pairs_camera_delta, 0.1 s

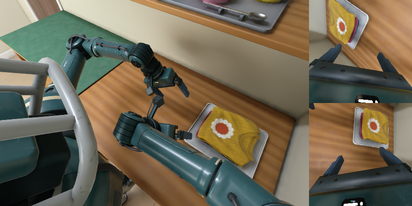R 60 104 537, 56 22 80, 82 -1 -57, 109. L 73 -33 633, 55 54 64, -77 3 63, 108. Base. Camera 1492, -1 -59 -81

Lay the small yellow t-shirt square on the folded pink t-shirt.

R: position x=-11 y=+6 z=-5 rotation rx=+0.2 ry=-0.5 rz=-1.5 | L: position x=-17 y=+0 z=-3 rotation rx=-0.2 ry=-0.4 rz=-0.9 | base forward=+0 left=+0 turn_left=+0.0
